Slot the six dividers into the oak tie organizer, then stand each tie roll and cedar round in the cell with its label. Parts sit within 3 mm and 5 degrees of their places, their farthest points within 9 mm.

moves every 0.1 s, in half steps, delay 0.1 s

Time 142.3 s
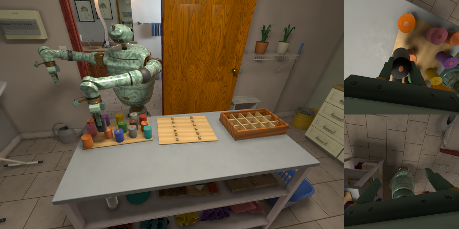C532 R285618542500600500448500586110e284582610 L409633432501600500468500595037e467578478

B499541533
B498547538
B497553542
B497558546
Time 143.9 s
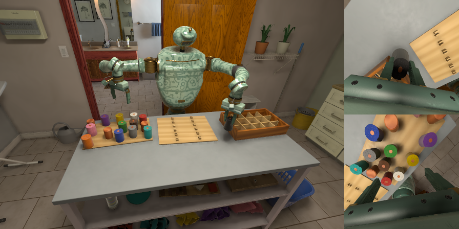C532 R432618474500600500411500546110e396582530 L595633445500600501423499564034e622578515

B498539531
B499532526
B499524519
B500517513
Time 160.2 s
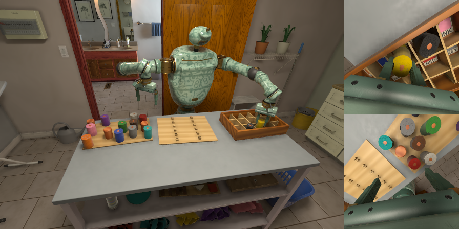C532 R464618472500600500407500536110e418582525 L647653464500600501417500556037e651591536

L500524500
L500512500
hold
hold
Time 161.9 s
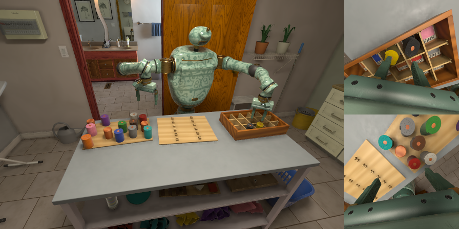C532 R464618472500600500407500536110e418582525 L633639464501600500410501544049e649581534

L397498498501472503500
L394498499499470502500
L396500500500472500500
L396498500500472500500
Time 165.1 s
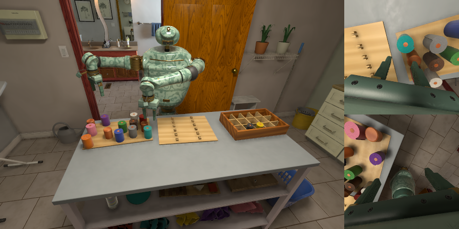C532 R367618508500600500429500571110e344582579 L457639458500600501405500531049e516577492

B496452444
B497455448
B497459453
B498464459
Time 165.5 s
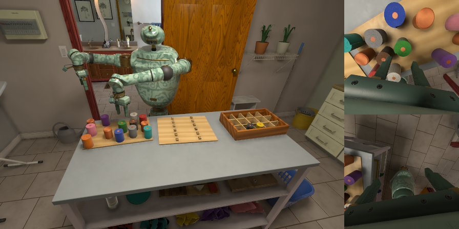C532 R335618532500600500442500581110e325582605 L416639469501600501411500546049e481577492

B498469465
B499475471
B499482479
B500489487
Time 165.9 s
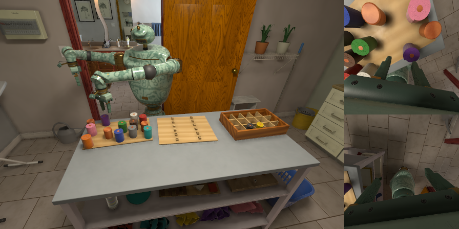C532 R318618550501600500450500587110e316582621 L392639478501600500416501555049e461577495

B500495494
hold
hold
hold
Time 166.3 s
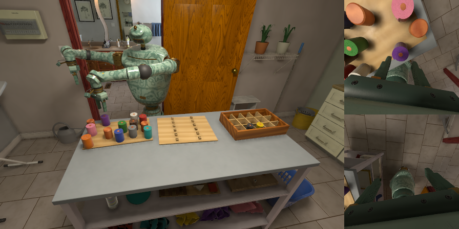C532 R316618553500600500451500587110e315582623 L389639480501600500417500556049e459577496

hold
L502518500500500500513
L504536499
L502542500
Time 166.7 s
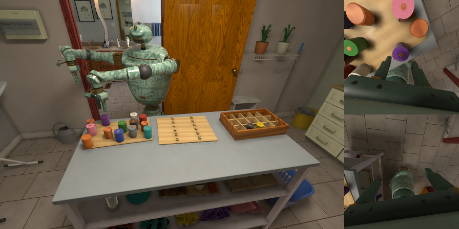C532 R316618553500600500451500587110e315582623 L389642480501600501417500556062e459580495

L500536500
L500522500
hold
hold
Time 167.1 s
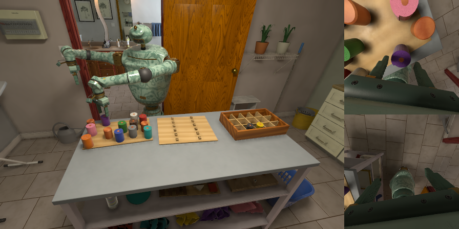C532 R316618553500600500451500587110e315582623 L389648480501600501417500556062e459583495

hold
L502510500498498500500
L502522500
L502530502
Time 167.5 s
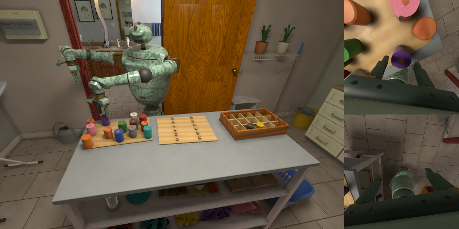C532 R316618553500600500451500587110e315582623 L389650480501600500417501555062e459584495

L500532502
L500530500
L500524500
L502514500
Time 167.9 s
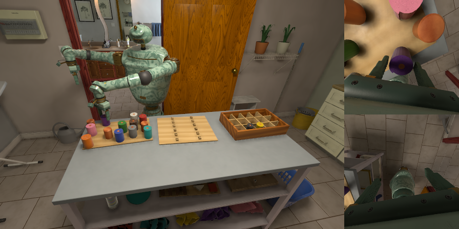C532 R316618553500600500451500587110e315582623 L389657480501600500417501555062e458588496

hold
hold
hold
L500498502500500500478
hold
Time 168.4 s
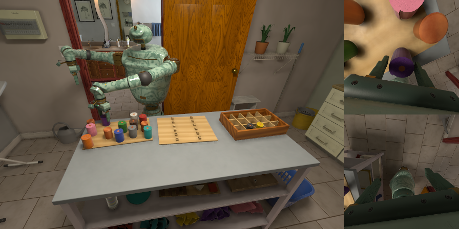C532 R316618553500600500451500587110e315582623 L389657480501600500417501555062e458588496

hold
hold
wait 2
L500478500
L500452500
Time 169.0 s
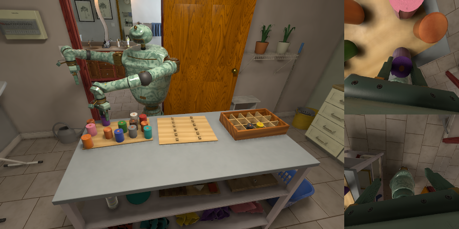C532 R316618553500600500451500587110e315582623 L389657480501600500417501555041e458587496

L502426500
L508414500
L527410494500506500500
L552422486500512500500e556442473
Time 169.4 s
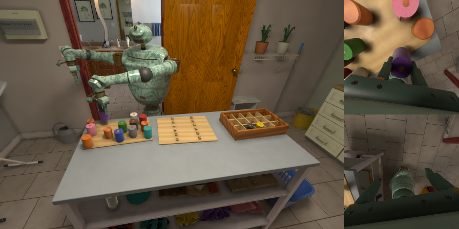C532 R316618553500600500451500587110e315582623 L390641479500600500417501556041e462578493

L577450479500516500500e580460464
L594478473502518500500e594482461
L602494471502522500500
L602498471502524498500
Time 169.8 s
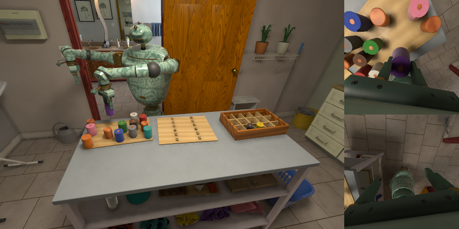C532 R316618553500600500451500587110e315582623 L407632474500600500424500565041e481572485

L602500471502524498500
L602500471500524500500
L602502471500524500500
L604502471502524498500
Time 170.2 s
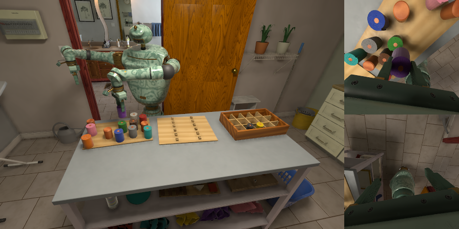C532 R316618553500600500451500587110e315582623 L428632468499600499437500578041e502573482

L602502471502524498500
L600500472500524498500
L602500471500524498500
L604500471502524498500
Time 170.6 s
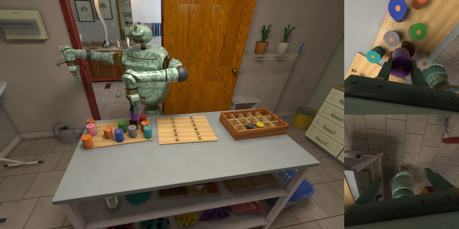C532 R316618553500600500451500587110e315582623 L450632462500600499452500588041e522576484

L600500472502522500500
L596500472500520500500
L587500477500516498500
L573498480500514498500
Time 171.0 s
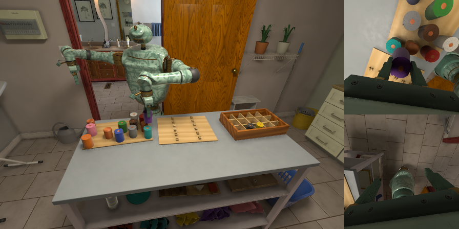C532 R316618553500600500451500587110e315582623 L471632455500600500467500594041e537579489

L556498483
L543500488500504500500
L523500495
hold
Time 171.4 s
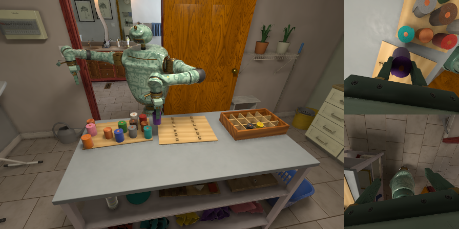C532 R316618553500600500451500587110e315582623 L482632452500600500472500596041e543580492

hold
L500498500
hold
B500505506
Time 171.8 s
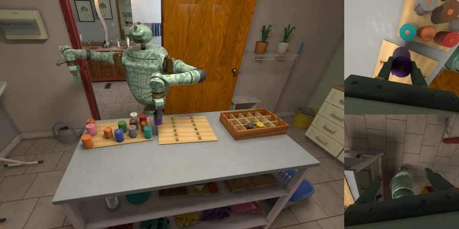C532 R316618553500600500451500587110e315582623 L482632452500600500472500596041e543580492

B500513515
B500522526
B500532536
B499540546
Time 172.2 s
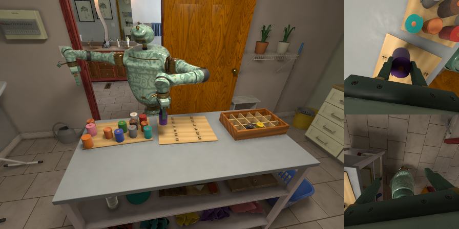C532 R325618543501600500447500585110e322582610 L496632452500600500467500594041e559580495

B499547554
B498552561
B498557567
B498560570
